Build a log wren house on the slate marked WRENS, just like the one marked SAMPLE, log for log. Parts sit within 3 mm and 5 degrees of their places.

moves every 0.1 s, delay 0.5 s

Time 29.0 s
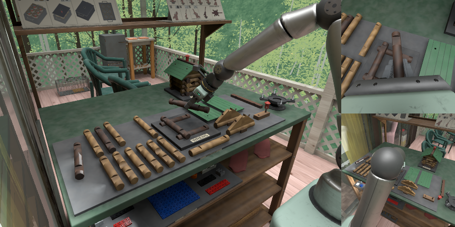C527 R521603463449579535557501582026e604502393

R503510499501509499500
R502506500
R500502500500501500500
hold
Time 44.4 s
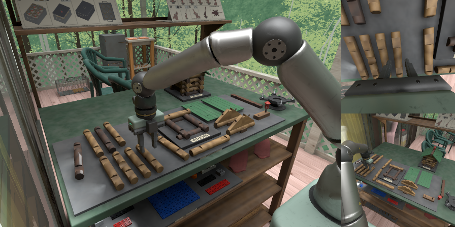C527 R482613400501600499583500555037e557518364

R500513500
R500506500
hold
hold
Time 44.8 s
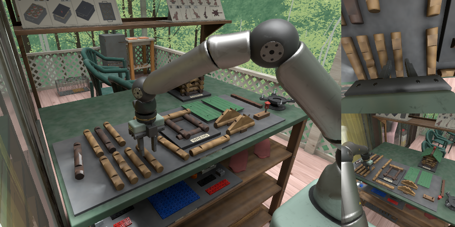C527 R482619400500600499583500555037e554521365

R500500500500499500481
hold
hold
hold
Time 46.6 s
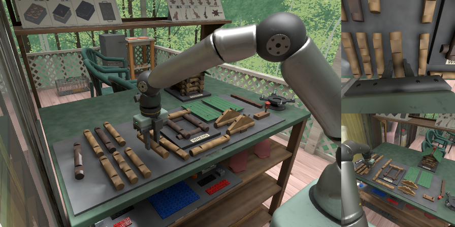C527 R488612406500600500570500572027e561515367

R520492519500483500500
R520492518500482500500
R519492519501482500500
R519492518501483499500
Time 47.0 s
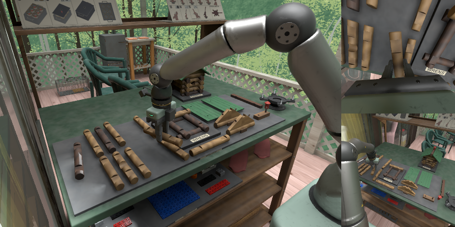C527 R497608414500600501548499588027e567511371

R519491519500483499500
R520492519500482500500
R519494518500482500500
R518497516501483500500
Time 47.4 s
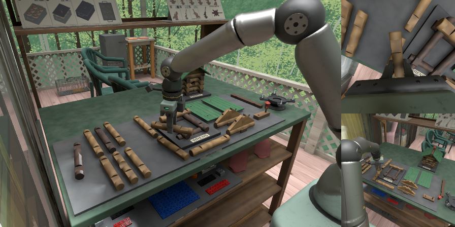C527 R505605421500600502526498597027e574507375

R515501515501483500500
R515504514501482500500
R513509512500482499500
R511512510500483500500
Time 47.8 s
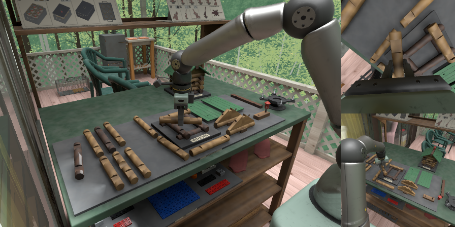C527 R513601430499600502498498600027e579505378

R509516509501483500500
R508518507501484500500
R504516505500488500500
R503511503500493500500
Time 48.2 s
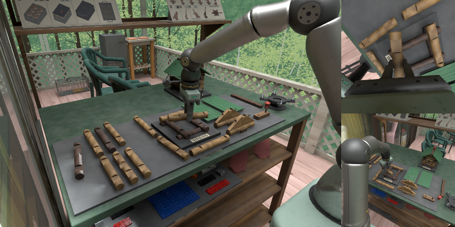C527 R521603437499600503468497595027e583504382

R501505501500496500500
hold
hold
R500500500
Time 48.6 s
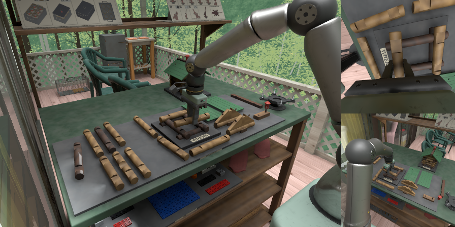C527 R524610440498600503447497585027e583506386

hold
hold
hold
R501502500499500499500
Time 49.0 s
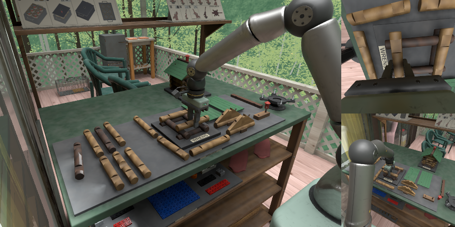C527 R524612440498600503444497583027e583506386

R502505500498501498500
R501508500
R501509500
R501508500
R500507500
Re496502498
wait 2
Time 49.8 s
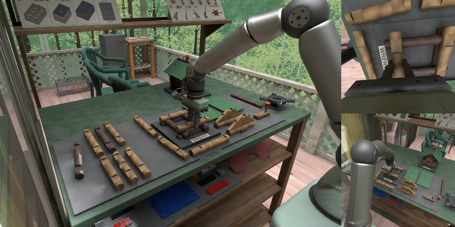C527 R525614440500600501445499584027e581508388

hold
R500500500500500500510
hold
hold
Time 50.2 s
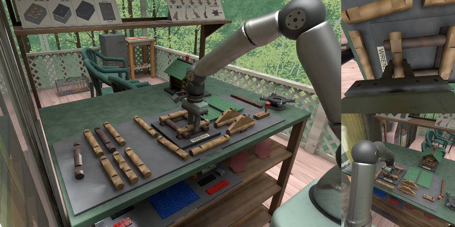C527 R525617440500600501445499583027e580508388

hold
hold
hold
R500492500
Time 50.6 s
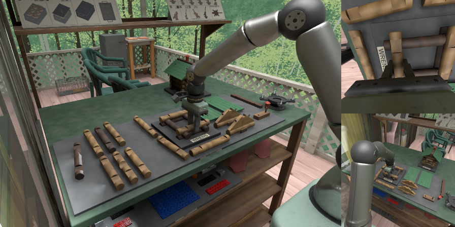C527 R525617440500600501445499583037e580508387

R500484499
R503480495
R507482490
R513491481
R519502471499499500500
R523509464
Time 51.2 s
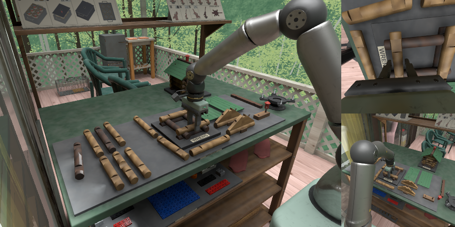C527 R525613440500600501445499584037e581507386

R525511463499500500500
R519509470
R512505480
R506503491
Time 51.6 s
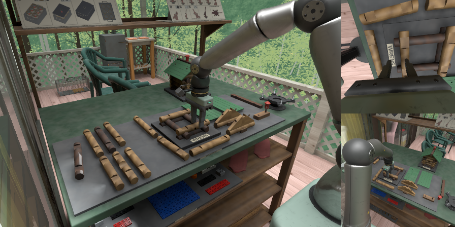C527 R530609432500600501445499583037e588502380

hold
hold
R500500500
hold
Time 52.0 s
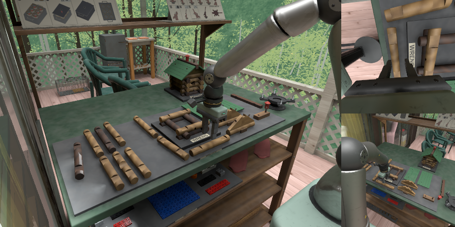C527 R539613419499600500445500583037e594498374

hold
hold
R501506500
R501513501
R501518501
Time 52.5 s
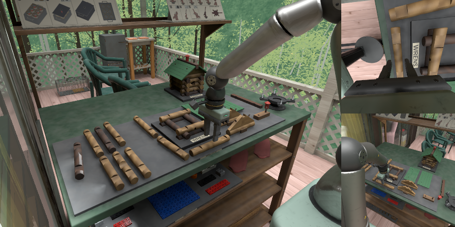C527 R539613418500600500445500583037e595498374

R501520501
R501518501
R500513500
R500507500
hold
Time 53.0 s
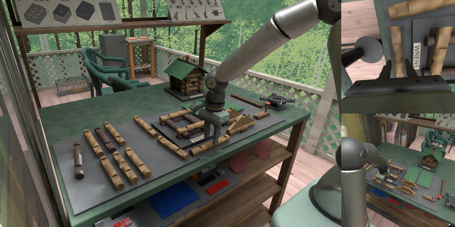C527 R540619418500600500445500583037e592499376

hold
R500500500500500499482
hold
hold
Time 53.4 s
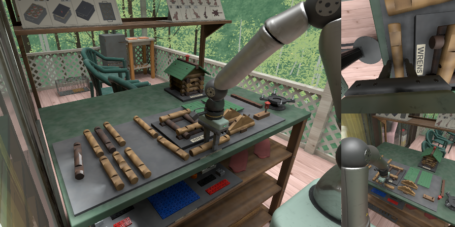C527 R540624419500600500445500583037e589501378

hold
hold
hold
R500492500500500500490
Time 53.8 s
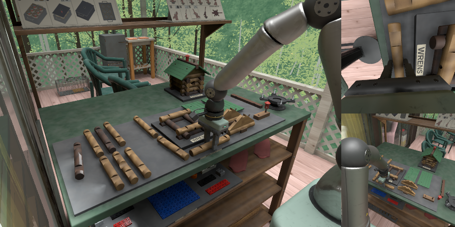C527 R540624419500600500445500583026e589501378

R500483500
R498473501500502500500
R495467504500505500500
R490471508501509500500
R486480511501513500500
R483486514501516500500
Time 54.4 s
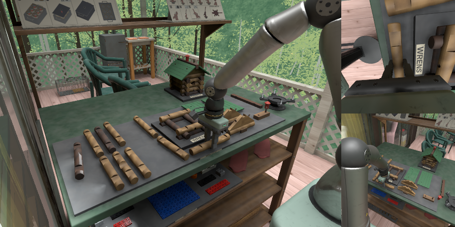C527 R540621419500600500445500583026e591500377

R483487515501518500500
R483488514501518500500
R482488514501518500500
R482488515501518500500
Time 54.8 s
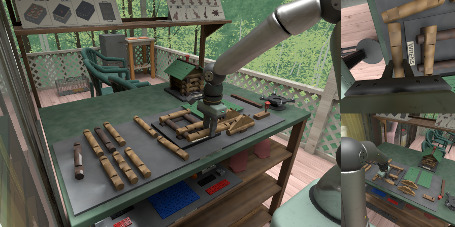C527 R536609422500600501456499590026e593498374

R482489515501517500500
R482489514501517500500e484507503
R482488515501518500500e484508502
R483489514501518500500
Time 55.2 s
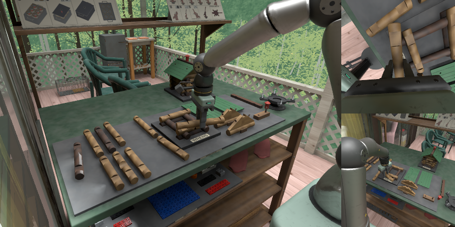C527 R528603428501600502483498598026e588500376

R484491514501517500500
R484494512501517500500
R486497511501518500500
R487500511501518500500
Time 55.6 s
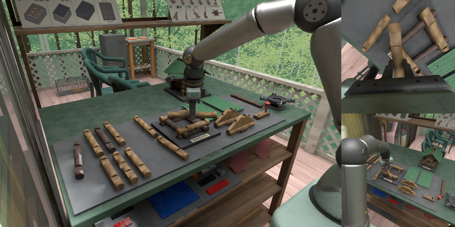C527 R519597436502600503513497599026e582504378

R488503510501517501500
R489507509501517500500
R491509508501518500500
R492513507501518500500
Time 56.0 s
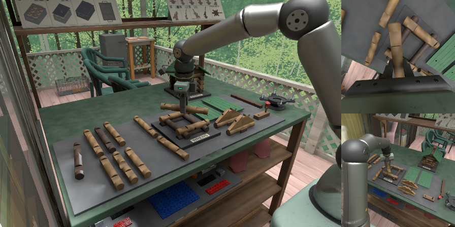C527 R513595440503600503537496593026e575508380

R494515506501517500500
R494518504501517500500
R495519503501516501500
R497516503501512501500
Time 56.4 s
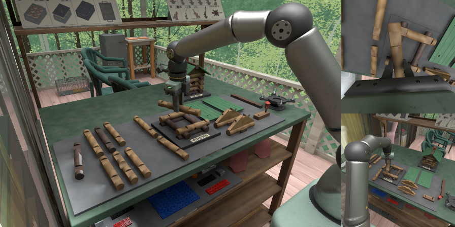C527 R508598445505600504563494577026e569513383

R499510502501507500500
R500505500
R500501500500501500500
hold
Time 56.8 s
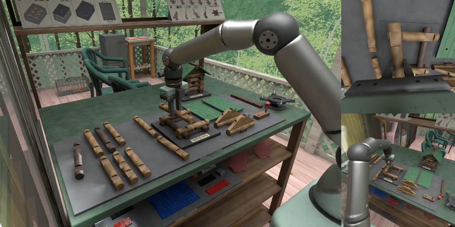C527 R506605447505600504579494561026e564518384

hold
hold
hold
hold
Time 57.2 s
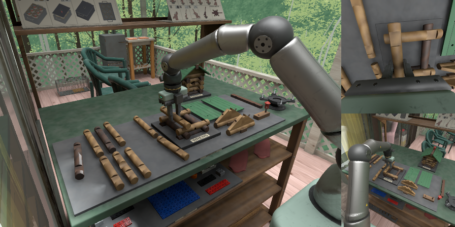C527 R506608447505600504583493555026e563519384

R500502499499500501500
R500504499499500503500
R501507499499500503500
R500509499
R499509499
R500508500
hold
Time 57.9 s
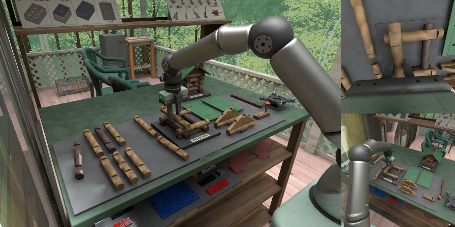C527 R506609447503600503583496555026e563519384

R500501500
hold
hold
R500501500500500501511
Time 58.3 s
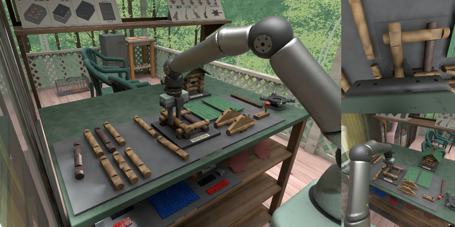C527 R506613447502600503583497555026e563519385

hold
hold
hold
hold
hold
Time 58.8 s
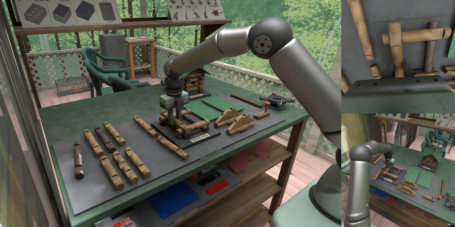C527 R506613447502600502583497555026e563519385

R500492500
R499484500
R495479501
R489480503
R478487505
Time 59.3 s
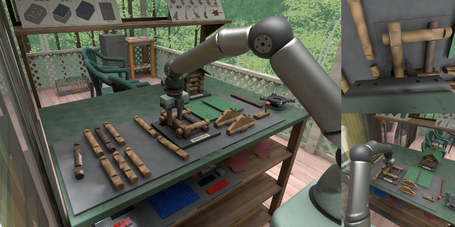C527 R506613447501600502583497555037e563519385

R468495508499500500500
R458501511
R454506513499500500500
R455515511498500501500
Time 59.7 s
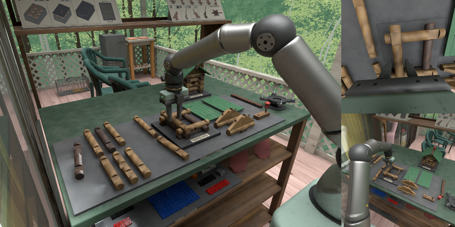C527 R504606447501600503583497555037e564518385

R461522510
R473521507
R485516503
R494508501
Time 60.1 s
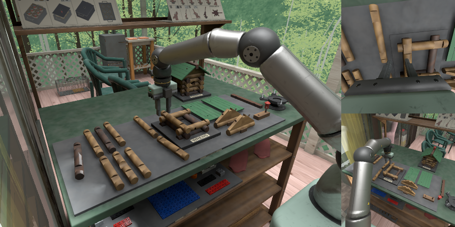C527 R489604451502600501583498555037e553534392

R498503501
hold
hold
hold
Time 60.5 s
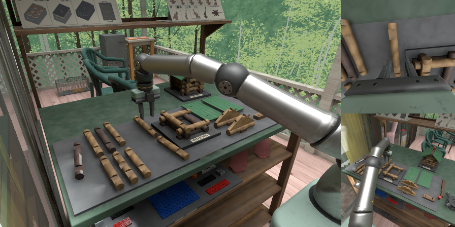C527 R474612454501600499583499555037e546555400

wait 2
R499506501499500500500
R498513501
R499519501
R499520499
R499518500
